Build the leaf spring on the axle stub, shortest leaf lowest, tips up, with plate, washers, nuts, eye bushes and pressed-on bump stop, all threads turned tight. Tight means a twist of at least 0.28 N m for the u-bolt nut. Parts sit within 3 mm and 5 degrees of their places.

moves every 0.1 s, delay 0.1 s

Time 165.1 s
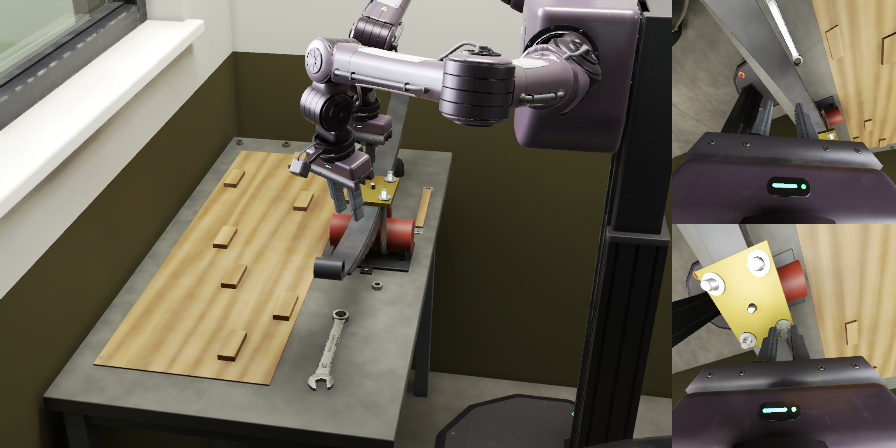C528 R514709683501600500414500551018e546604739 L507689600517597517429500570032e551609540

R496499499500559501500e498513504
R496499500500559501500e498513503
R495499500500559502500e499514505
R495499501500559502500e500505503
R495499502500559502500e500500500
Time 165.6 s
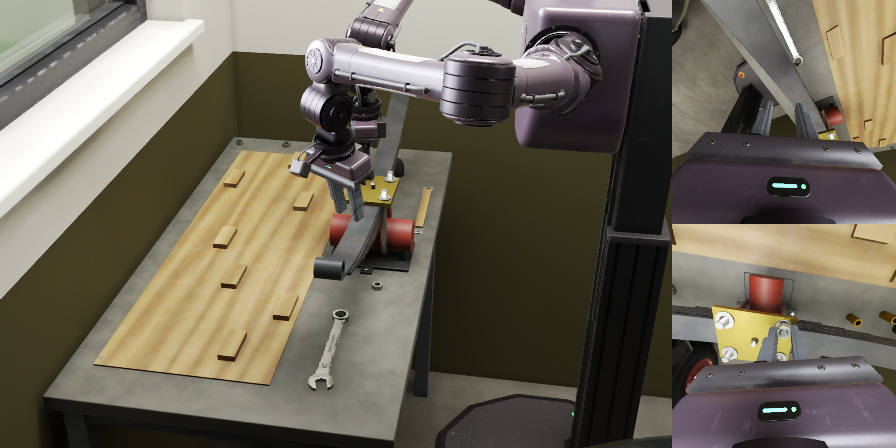C528 R514709682501600500506500600018e546612742 L507689600517597517429500570032e550609541

R495499503500559502500e500501500
R495499503501559502500e500501501
R496499504501558501500e499500498
R496499505501558501500e499499498
R497499505501559501500e499502499
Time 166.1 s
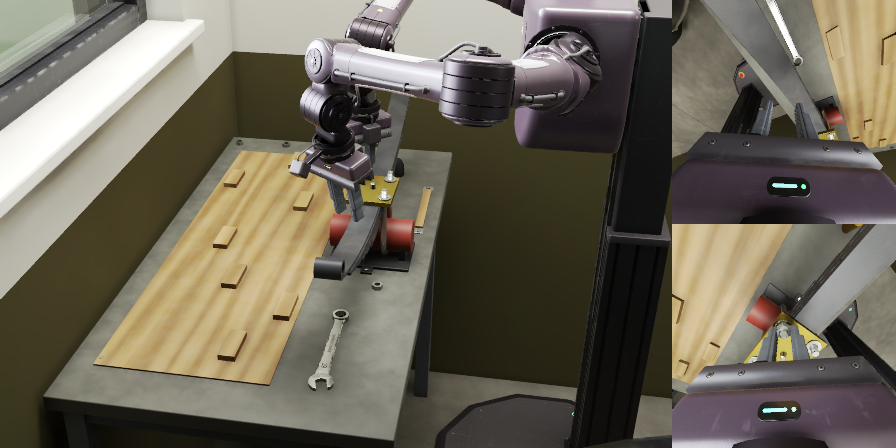C528 R514709681501600499591500542018e546612743 L507689600517597517429500570032e550609541

R497499505501559501500e499499497
R498499506501559501500e499500497
R499499506501559500500e499499497
R500499506501559500500e499502498
R500499505501555500510e499498497
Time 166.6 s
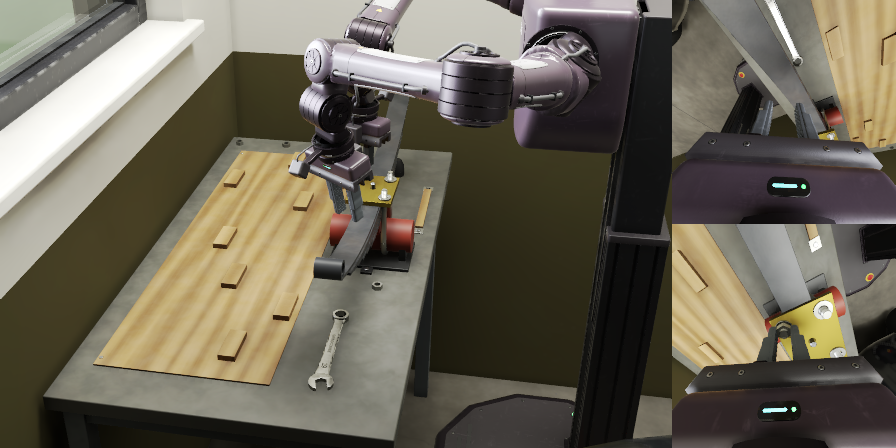C528 R513709681500600499579500438018e546612743 L507689600517597517429500570032e550609541

R501499505501534500500e499495496
R501499504501513500500e499496497
hold
hold
hold
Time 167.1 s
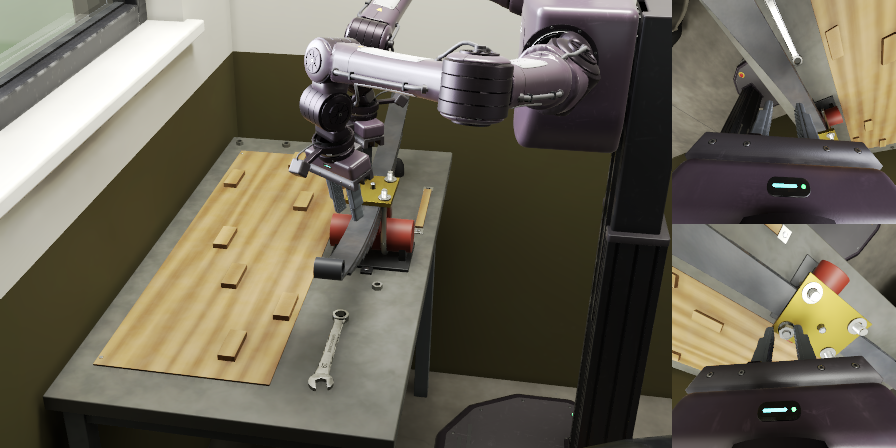C528 R512709683500600500546500411028e546611743 L507689601517597517429500570032e550609541

hold
R502499501
R502499501500487500500
R501499501500464500500
R501500501500447500500e500488493
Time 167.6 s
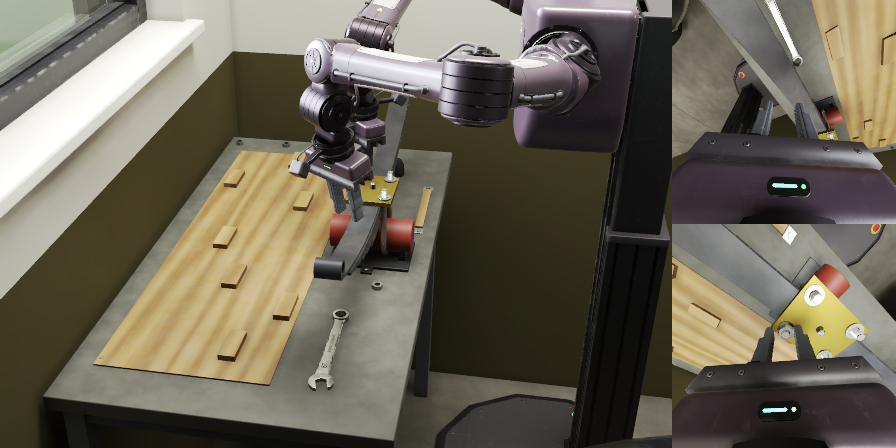C528 R512709682500600500559500419028e546611742 L507689600517597517429500570032e551609540

R502500501500443500500
R502499501501443500500e500485490
R501499501501442500500
R501499500500442500500
R501500501500443500500e501486490
